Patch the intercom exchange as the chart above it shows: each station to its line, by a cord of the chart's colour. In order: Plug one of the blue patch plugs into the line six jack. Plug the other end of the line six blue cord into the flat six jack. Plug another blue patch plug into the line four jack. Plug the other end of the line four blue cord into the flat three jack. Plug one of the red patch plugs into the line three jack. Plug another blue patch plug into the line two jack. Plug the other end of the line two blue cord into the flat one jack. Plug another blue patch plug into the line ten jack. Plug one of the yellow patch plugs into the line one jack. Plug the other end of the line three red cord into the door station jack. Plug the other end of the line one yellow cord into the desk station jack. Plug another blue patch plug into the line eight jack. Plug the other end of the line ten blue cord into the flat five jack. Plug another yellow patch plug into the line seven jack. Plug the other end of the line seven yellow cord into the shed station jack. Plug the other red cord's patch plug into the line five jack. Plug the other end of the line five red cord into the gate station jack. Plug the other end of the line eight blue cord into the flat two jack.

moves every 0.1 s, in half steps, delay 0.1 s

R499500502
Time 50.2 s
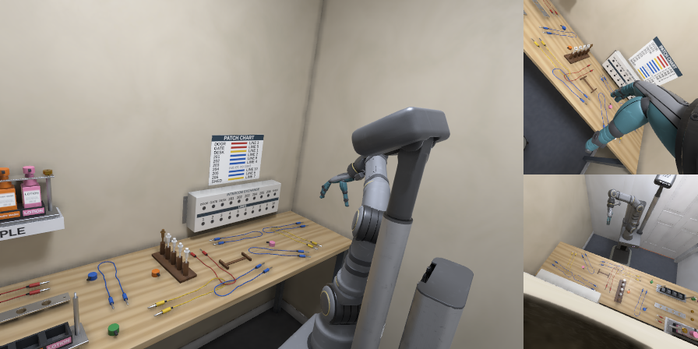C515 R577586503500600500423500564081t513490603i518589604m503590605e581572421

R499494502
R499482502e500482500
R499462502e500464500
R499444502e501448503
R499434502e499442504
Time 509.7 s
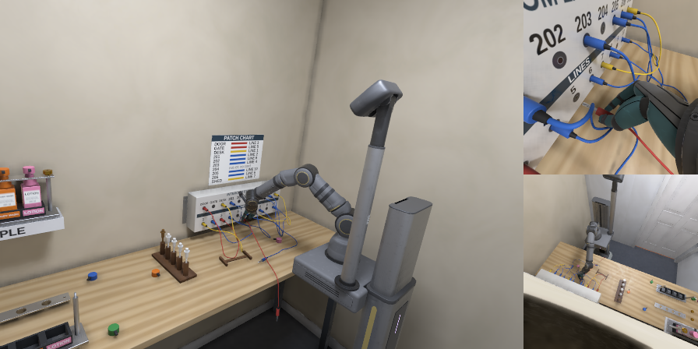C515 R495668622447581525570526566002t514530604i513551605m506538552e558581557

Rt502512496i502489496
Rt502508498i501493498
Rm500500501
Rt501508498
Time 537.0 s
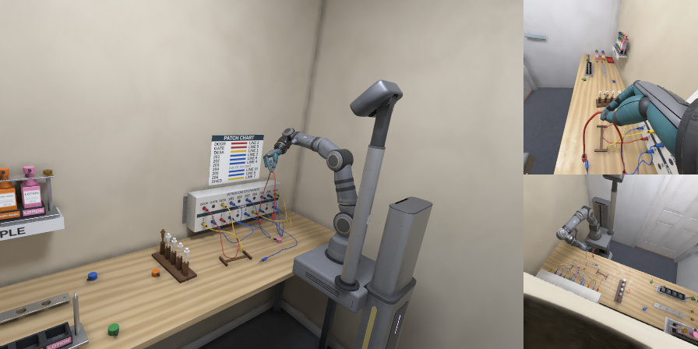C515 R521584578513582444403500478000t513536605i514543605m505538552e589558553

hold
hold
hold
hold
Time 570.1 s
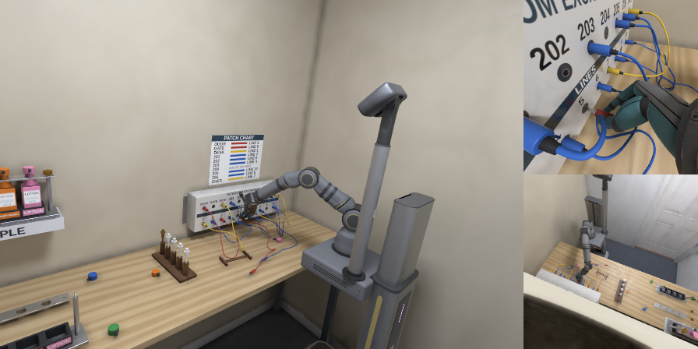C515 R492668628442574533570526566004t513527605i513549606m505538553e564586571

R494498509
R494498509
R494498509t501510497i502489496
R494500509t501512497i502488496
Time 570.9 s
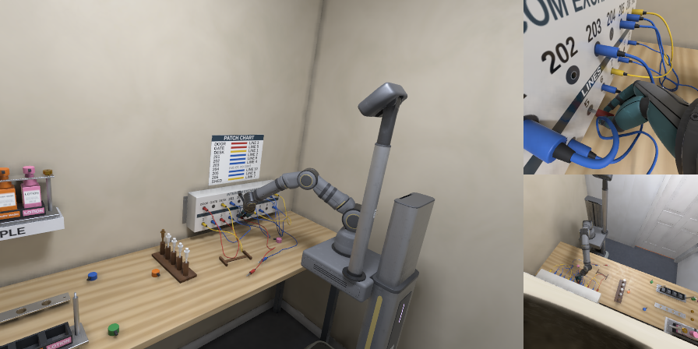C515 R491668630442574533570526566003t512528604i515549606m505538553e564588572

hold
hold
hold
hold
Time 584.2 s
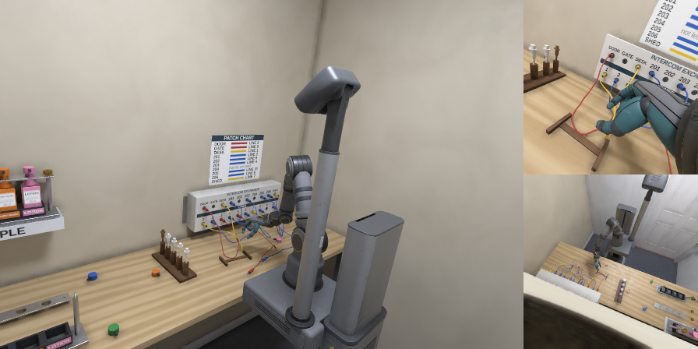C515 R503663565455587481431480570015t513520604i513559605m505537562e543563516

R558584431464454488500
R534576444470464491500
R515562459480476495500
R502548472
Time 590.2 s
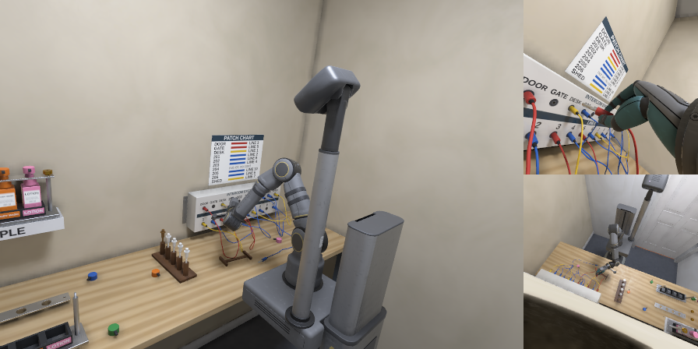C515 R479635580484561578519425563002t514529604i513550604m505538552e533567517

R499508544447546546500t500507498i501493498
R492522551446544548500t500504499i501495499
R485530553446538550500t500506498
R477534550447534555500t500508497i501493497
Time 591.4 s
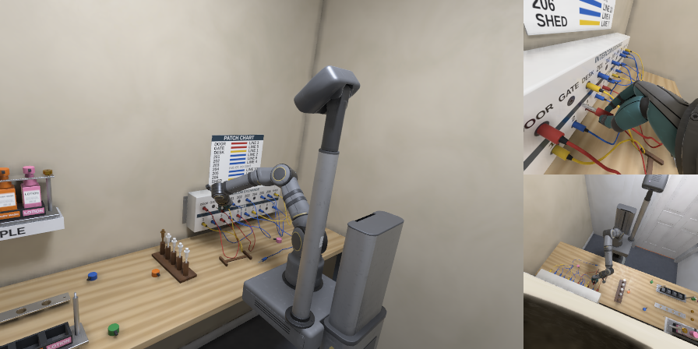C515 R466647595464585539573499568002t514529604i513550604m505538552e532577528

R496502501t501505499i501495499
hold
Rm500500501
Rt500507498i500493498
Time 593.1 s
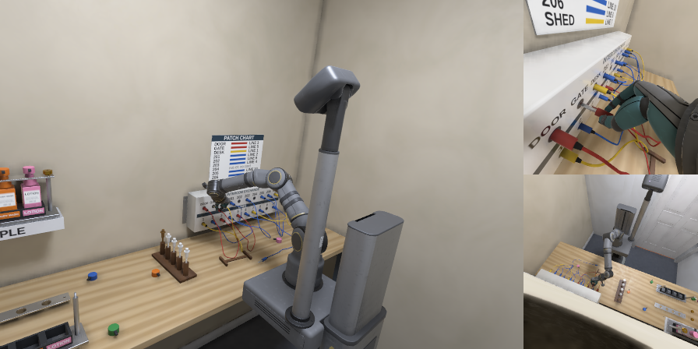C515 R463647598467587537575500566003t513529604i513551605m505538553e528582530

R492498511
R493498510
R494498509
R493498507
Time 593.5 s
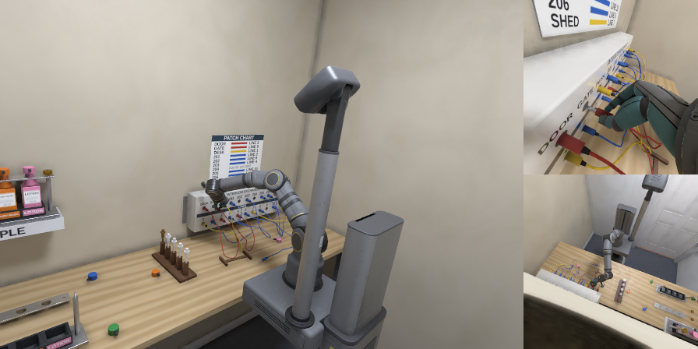C515 R461647600467587537575500566003t513529604i513551605m505538553e526584531

R494500506
R493500507t503508498i501491497
R493500507t504510497i502490496
R493500507t504511496i502488496
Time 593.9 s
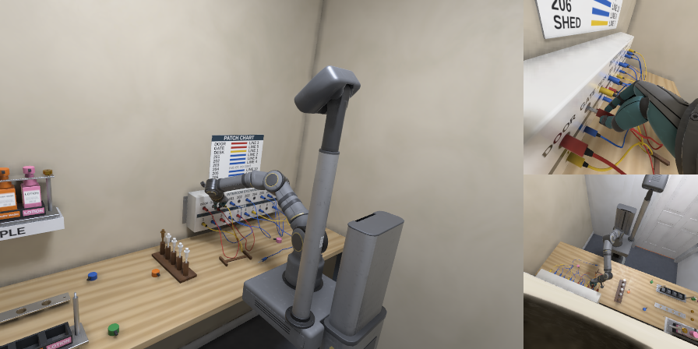C515 R460646600467587537575500566002t512529604i513550605m505538553e525585531

R493500507t504513496i502488496
R494500509t504514495i502486495
Rt504515495i503485494
Rm500500499
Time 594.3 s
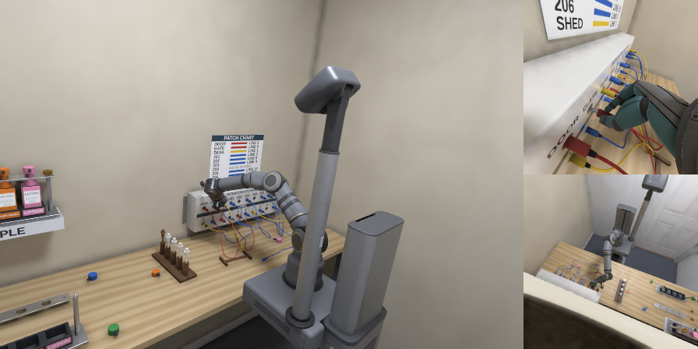C515 R460646601467587537575500566001t512530604i513550605m505538553e525586531

hold
hold
R500500503
hold
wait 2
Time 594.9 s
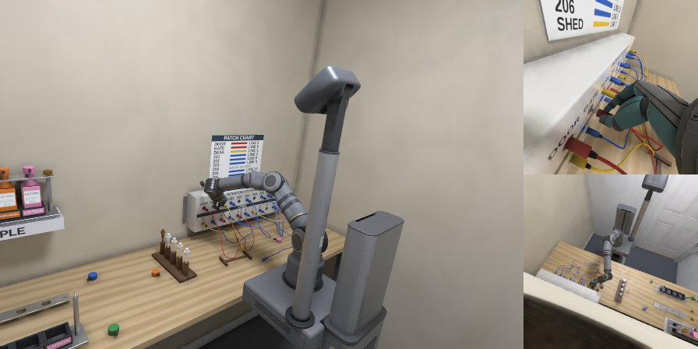C515 R460646601467587537575500566001t513530604i515549605m505538552e525586531

Rt503509497i501491497
Rt501502500i500499500
R499502501t500499500i500501500
Rt500499500i500502500
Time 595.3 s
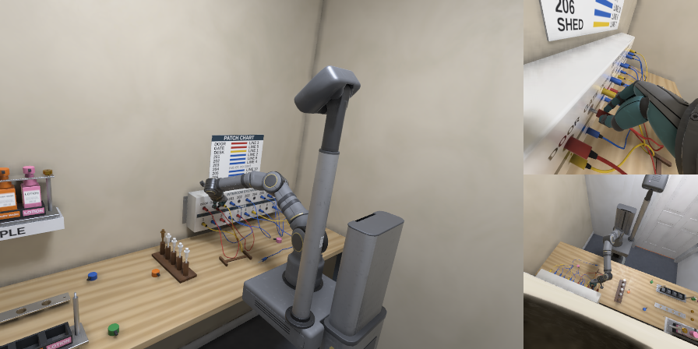C515 R460646601467587538575500566002t513529605i515549605m505538552e525586531

Rt500498500i500503500
Rt500498500i500503500
Rt500492500i499507500m500499503
Rm500499505
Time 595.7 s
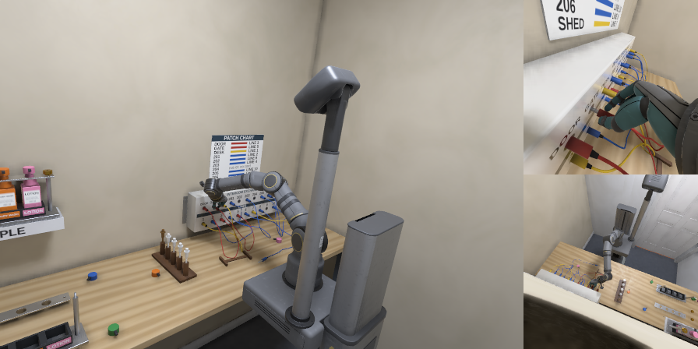C515 R459647602467587537575500566006t513527605i515553605m505538552e524586531

Ri499504500m500500505
Rm500500505
R504500499504500504500i499501500m500500505
R514502488514498514500m500500504
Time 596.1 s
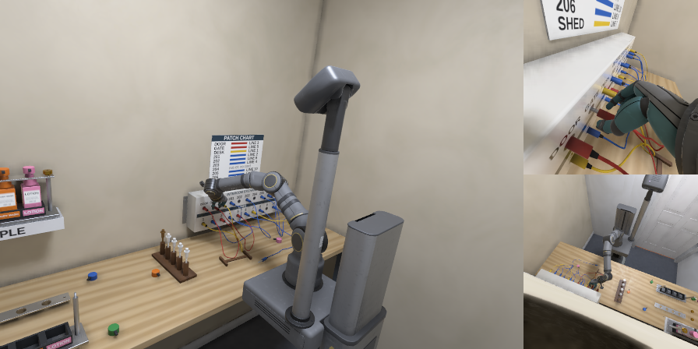C515 R459647602467587538575500566015t513520604i514558605m505537559e524586531

R524506478526496522500m500500502
R531508471532496528500m500500501
R528510471529496528500m500500501
R519508480519496521500
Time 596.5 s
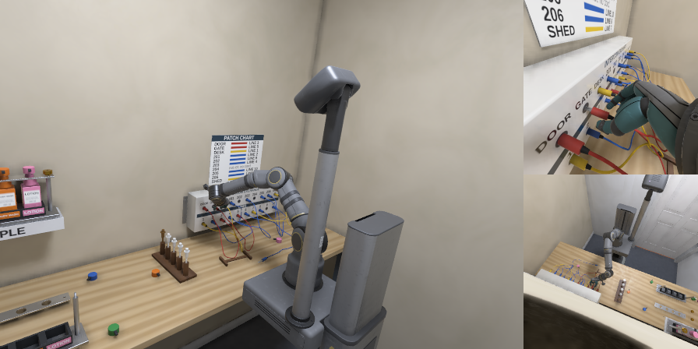C515 R462647599457577548574499567015t513520604i513559605m505537562e528581529

hold
hold
hold
hold
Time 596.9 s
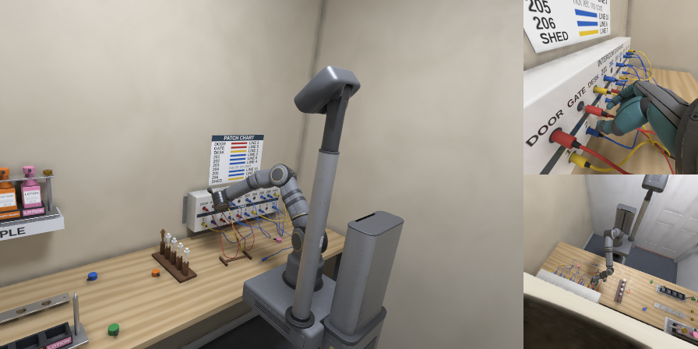C515 R463648597451571551573500568015t513520604i513559605m505537562e531577527

hold
Rt500505500i500497500
Ri500496500
Rt500505500
Rt500504500i500496500
Rt500504500i500496500
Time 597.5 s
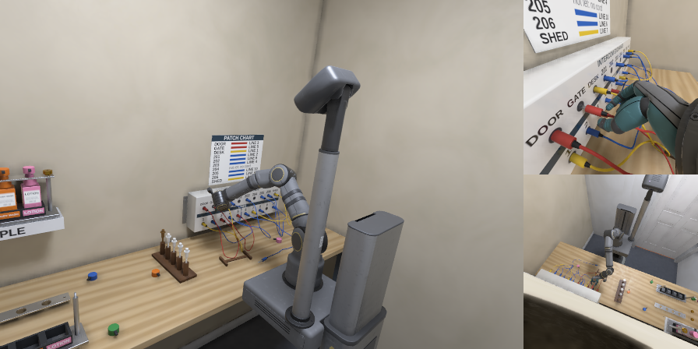C515 R463648597451571551573500568009t513525604i513556605m505537562e531577527

Rt500504500i500496500
Rt500504500i500496500
Rt500504500i500496500
Rt500504500i501496500
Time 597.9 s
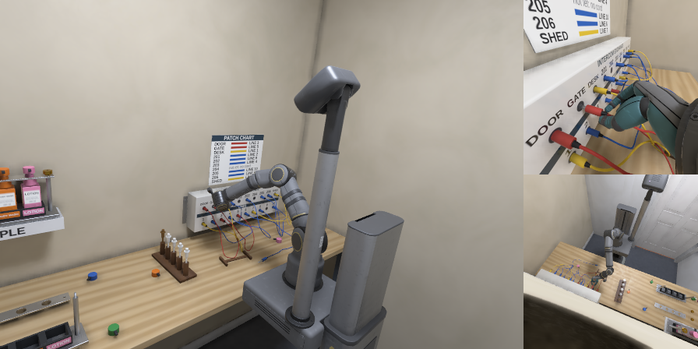C515 R463648597451571551573500568002t513529605i513551605m505537562e531577527

Rt500505500i501496500
Ri500497500
Rt500505498i500495498m500500499
Rt501514495i502486495m500500497
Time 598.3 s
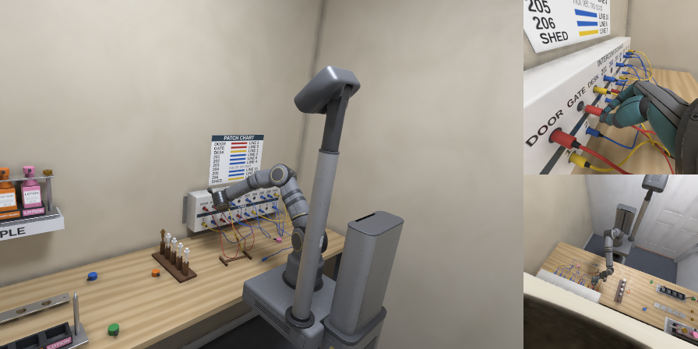C515 R463648597451571551573500568000t513532605i513548606m505537562e531577527

Rt502520492i504481492
R500498503m500500497
R494498509m500500497
R489498514
R483500520m500500497
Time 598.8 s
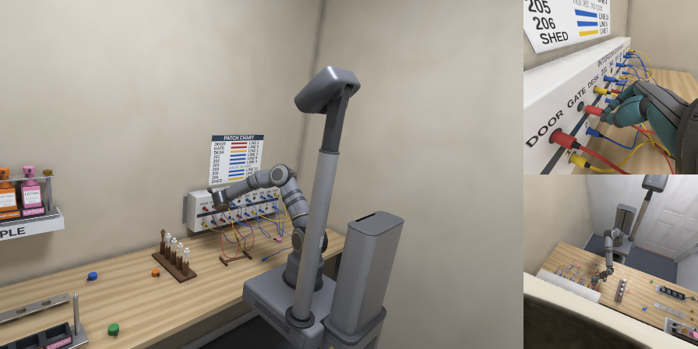C515 R463648597452571551573500568000t512534605i513547605m505537558e531577527

R479500524
R476500527
R475500529m500500498
R479504524
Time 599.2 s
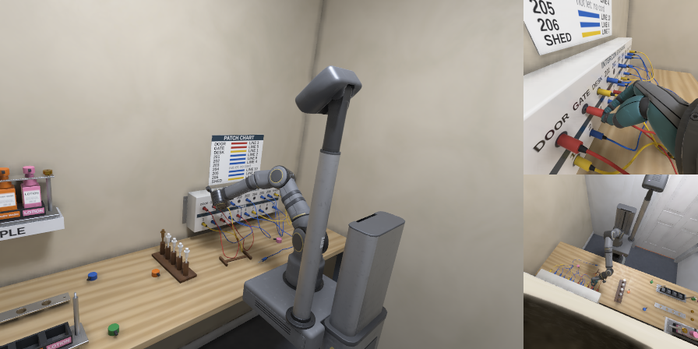C515 R461647599452571551573500568000t510534605i513547605m505537556e529579528

R486502517
Rm500501498
hold
hold
R497502506
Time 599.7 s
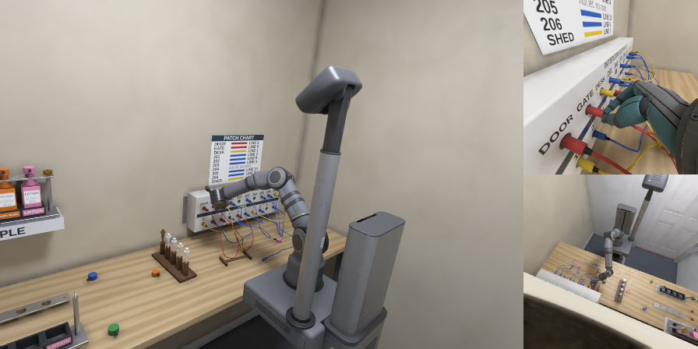C515 R461647600452571551573500568000t510533605i513547605m506538553e528580529

R504502499t504513495i502487495m500500501
R507502496t503500498i500499498m500498503
R508500494t502489500i499510500m500497506
R511494491t501487500i499512500m500499505
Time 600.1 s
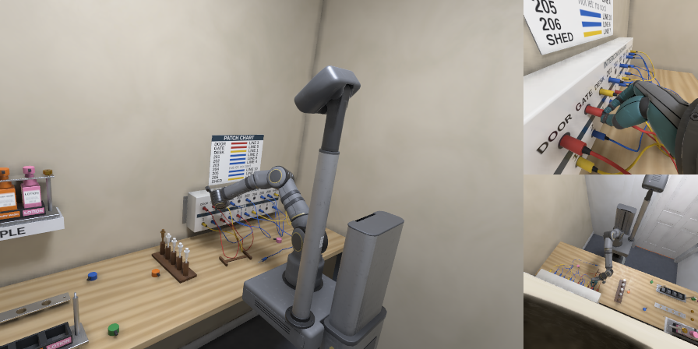C515 R461647600452571552573500568000t512531604i513548605m506537555e529579529

R517486486501500499500t501488500i499511500m500500504
R525478477506498494500t501494500i500505500
R538476467510494487500t500498500i500501500m500500502
R552482461519486474500m500500502
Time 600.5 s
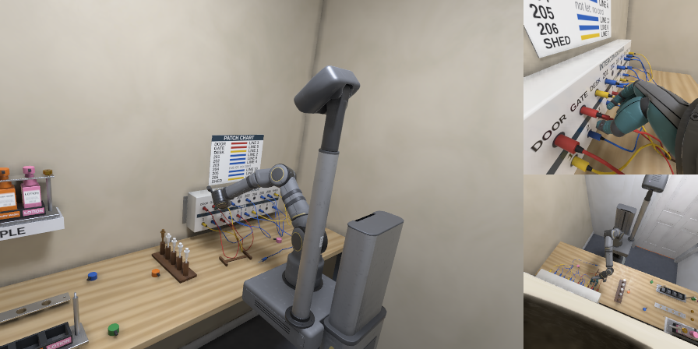C515 R464645597452571552573498569015t513520604i513559605m506536560e530577527

R564490456529478464500t500501500
R573500459539470457500
R579508462544462454500m500501501
R583520469544454457500
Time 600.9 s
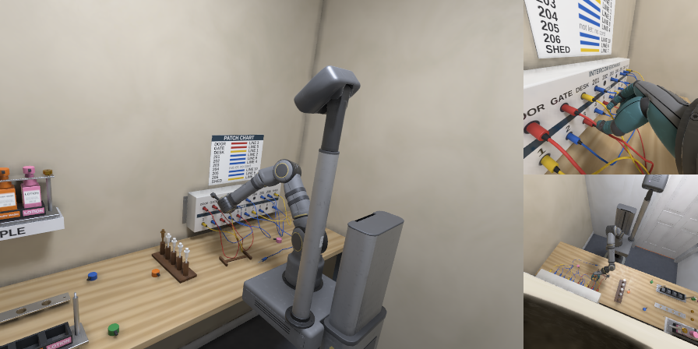C515 R474644591459570558562475575015t513520604i513559605m506536561e534570521

R589530474542446462500
R596540481533438474500e545488508
R603546483522430488500
R606552485507426504500
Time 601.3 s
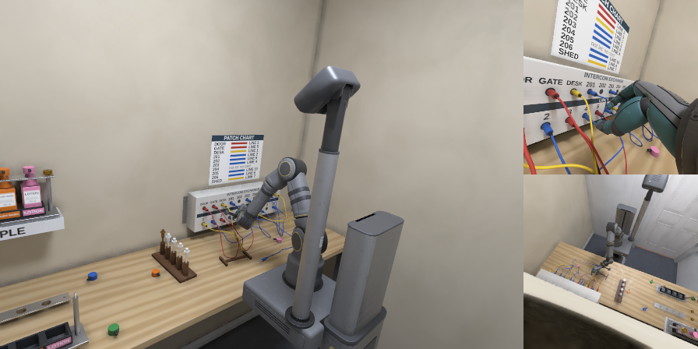C515 R487648588455565561532448579015t513520604i513559605m506537562e538566519

R607554484492424517500
R603556485476426524500
R603554485468426525500
R600552488465426516500
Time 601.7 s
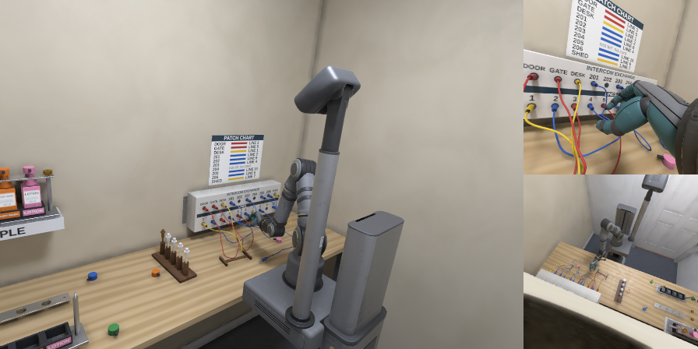C515 R503656585430561537504451587015t513520604i513559605m506537562e550567525

R597550491465426505500
R593550493469426489500
R589548494475426474500
R582548490479430461500
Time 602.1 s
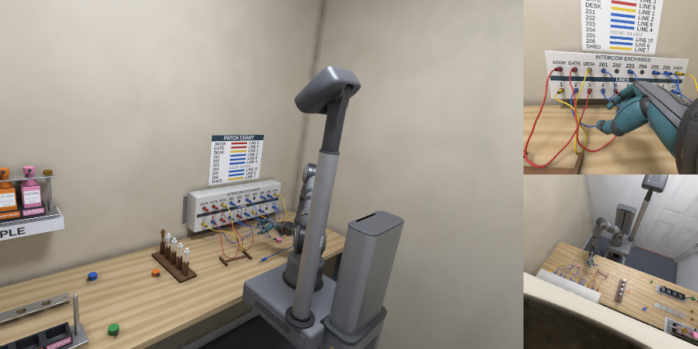C515 R517663583421562497470466589015t513520604i513559605m506537562e562572531

R575548489484432454500
R562552488486440451500
R551554485488446452500
R532556484489458459500
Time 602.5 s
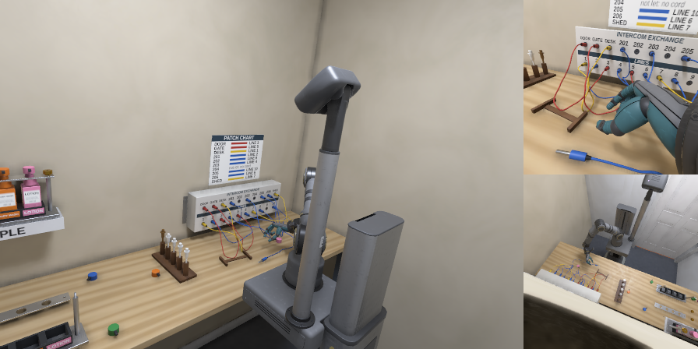C515 R528671580444576467435484575015t513520604i513559605m506537562e563576535

R519554483492468468500
R505550483
R497540486498490490500
R494528489
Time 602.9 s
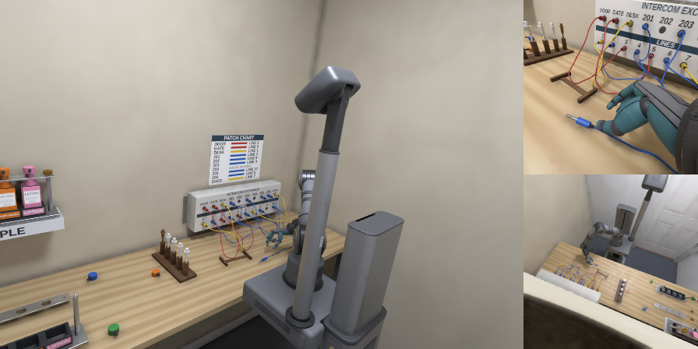C515 R532680577463582456423499563015t513520604i513559605m506537562e559580538

hold
R497506497
hold
hold
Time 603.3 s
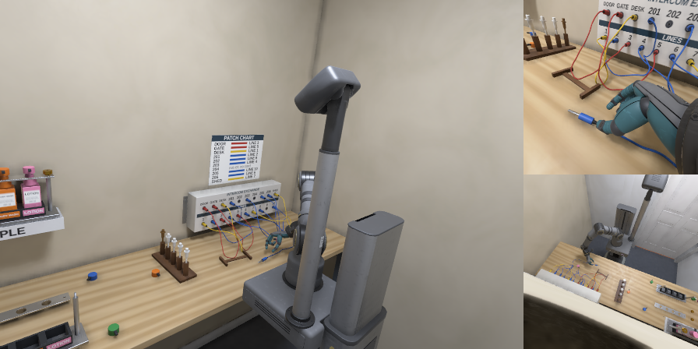C515 R532682576464582455422500562015t513520604i513559605m506537562e559582539

hold
R491508489
R483520478
R473532468
R471540464
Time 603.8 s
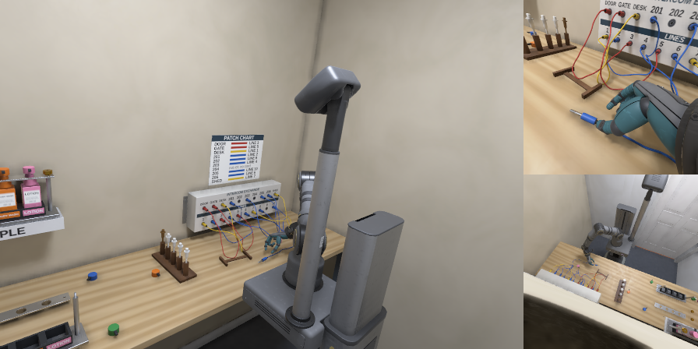C515 R530684574464582455422500563015t513520604i513559605m506537562e559582539

R474540469
R481536476
R487530485
R494522492
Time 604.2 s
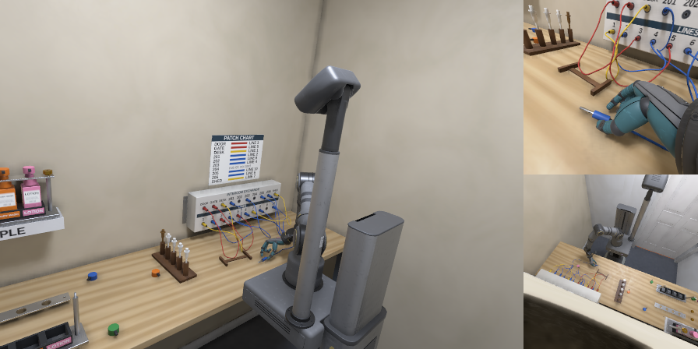C515 R527690569464582455422500562015t513520604i513559605m506537562e558584540

R497514497
hold
hold
Rt499504499i500496499
Rt500510498i501490498m500500498
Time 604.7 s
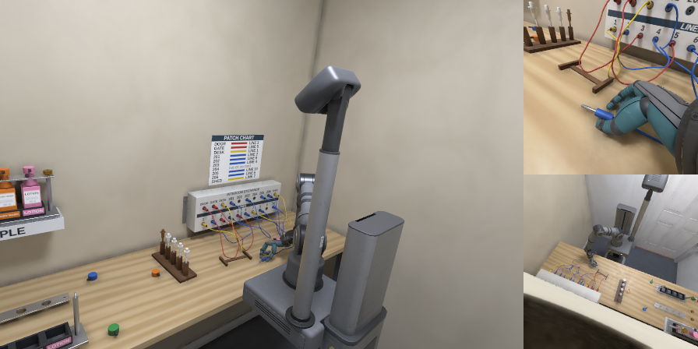C515 R526692569464582455422500562015t514520604i513559605m506537562e558585541

Rt500516496i502484496m500500497
Rt500515496
Ri501491497m500500497
Rt499511497
Ri501491497m500500497
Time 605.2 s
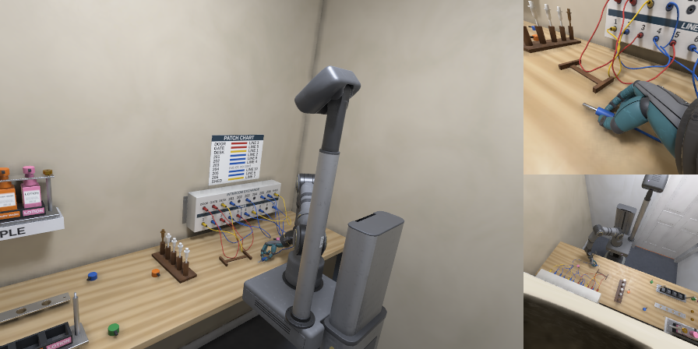C515 R526692569464582455422500562003t515528603i514550603m506537558e558585541

hold
Rt499512496i502490497m500500497
hold
hold
R499482501i501489496m500501498
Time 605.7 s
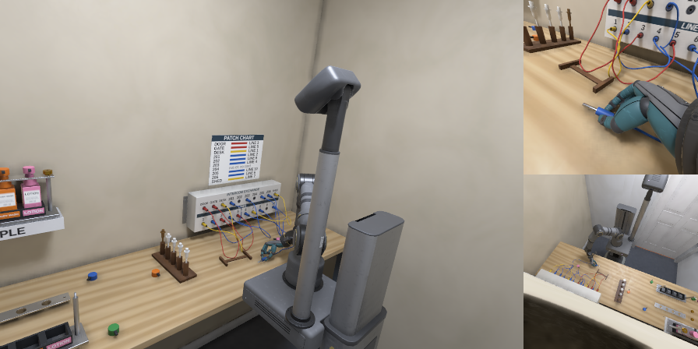C515 R526692569464582455422500562002t515529603i514550604m506537555e558585541

R499460501500502500500
R497426506507512501500t500510497i501491497
R496402513518524501500t500505499i500496499
R490384521531538502500t500503500i500497500
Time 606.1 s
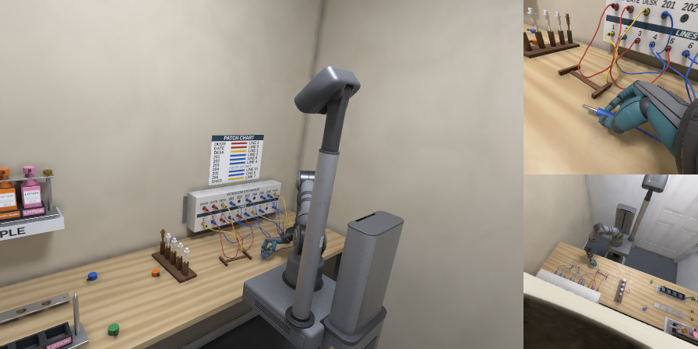C515 R526686569463583458424499565003t514529603i513550604m506538553e557582539

R486378531541550501500
R482378539547556501500t501505499i501495499
R480382544549558498500i501494498
R477384550549558495500t501507498i501492498
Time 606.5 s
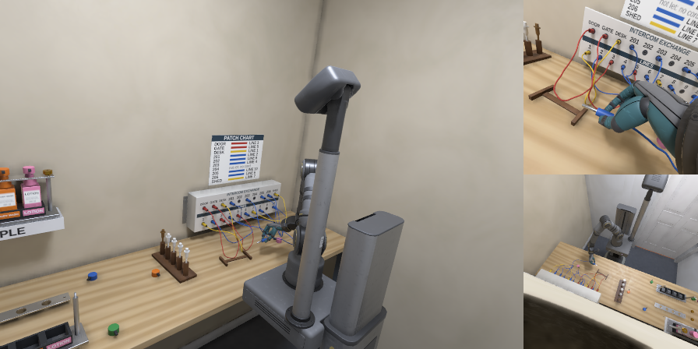C515 R523667575455588487443483580003t514528604i513551605m506538553e558566524

R476382554547560495500t501506498i501494498
R473378560544564498500i501494498
R473374563538566504500i501495498
R471370567531570514500t501507498i501493498
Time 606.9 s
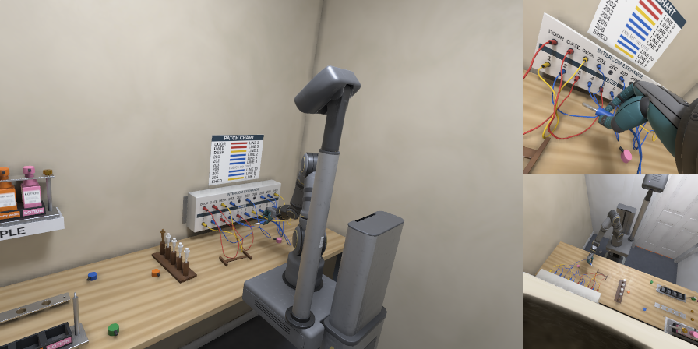C515 R520649585459588524469462587003t514528604i513550605m506538553e555557507

R472368570523570522500t500509497i501492497
R470368571516570532500t501511497i502490497
R469374570509566539500t501512496i502489496
R467394563499562544500t501513495i502487495
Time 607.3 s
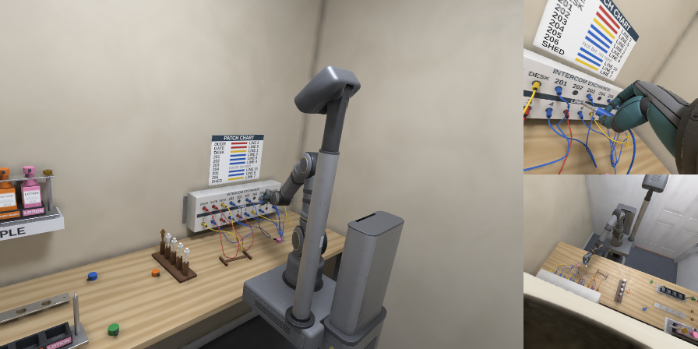C515 R515628597464579549506449586003t514529604i514550605m506538553e554555496

R466428556488560544500t501514495i502486495
R465492547474556539500
R468558542461554532500t501511497i502488496
R470608543451552528500t501513496i502487495
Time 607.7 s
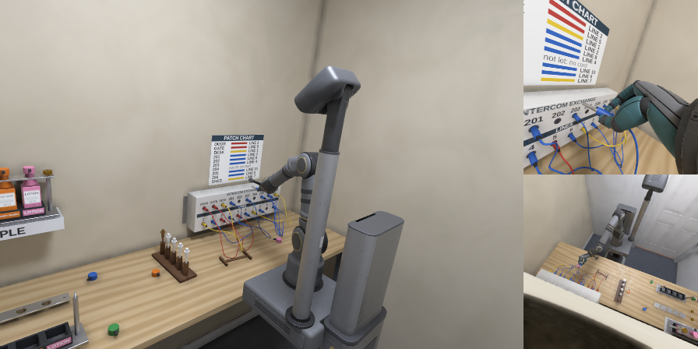C515 R510618606464574556543460581002t514529604i513550605m506538553e551555497

R467630549447548524500t501514495i502486495
R460626556451542525500t501512496i502488496
R454612562458536523500t501514495i502486495
R452586562471526519500
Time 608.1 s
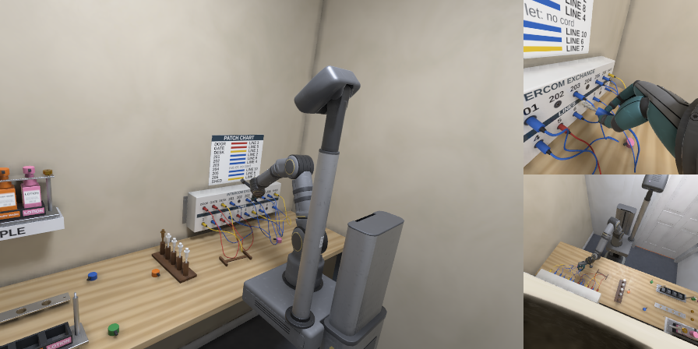C515 R505636613466583544566488574002t514529604i513550605m506538553e543561513

R450562557
R458540546493508507500
R468524536
R481512523
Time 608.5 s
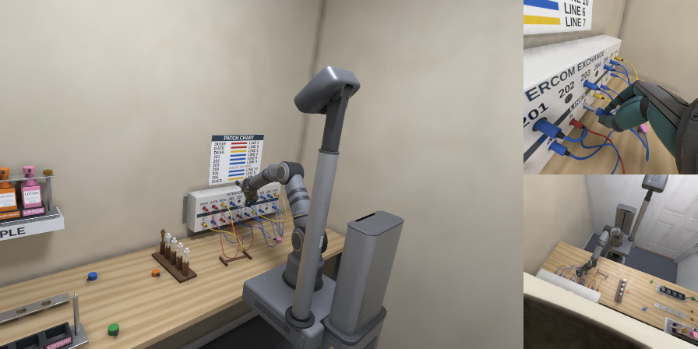C515 R497646622464585539573499568002t514529604i513550605m506538553e537572526

Rt501509497i502491497
Rt501505498i501495498
hold
hold
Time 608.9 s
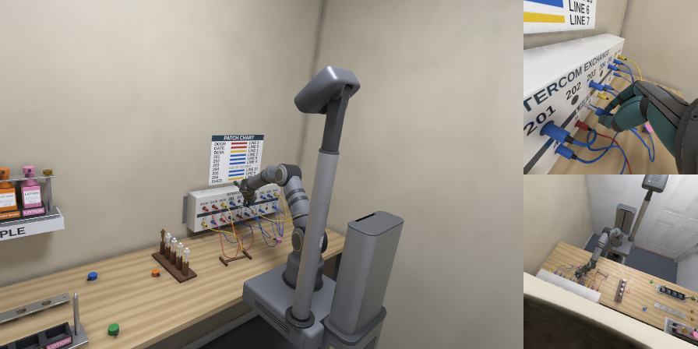C515 R496647624464585539573500568003t514528604i513550605m506538553e535575528

hold
R493496510493498493500
R486494517487498488500
R483494520487498488500
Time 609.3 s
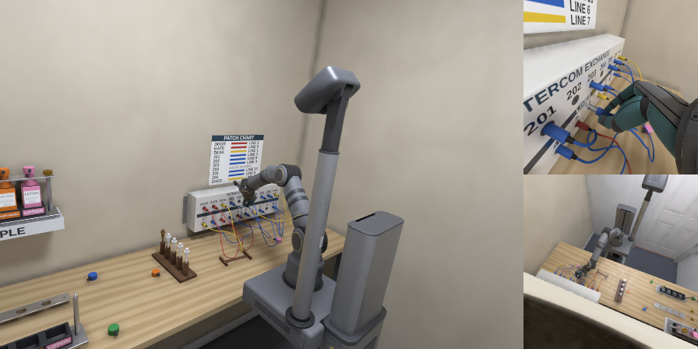C515 R495647624465586538573500568003t514528604i513550605m506538553e535575528

R486496517
R486498514
R488498513
R488498513
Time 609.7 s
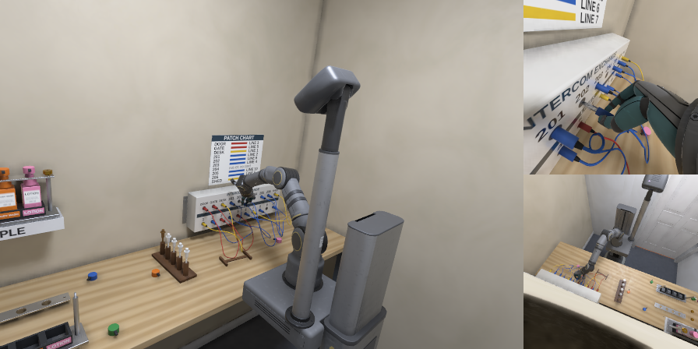C515 R493647627469589534573500569003t514528604i513550605m506538553e534579532

R489498512
R492498509
R493500507
R496500507
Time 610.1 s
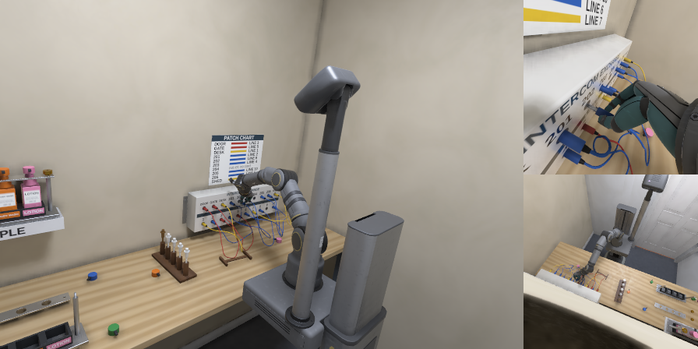C515 R491647629469589534573500569003t514528604i513550605m506538553e533582533

R494500509
R493500507i501494498
R493500507t501508498i501492498
R493500507t502510497i501491497
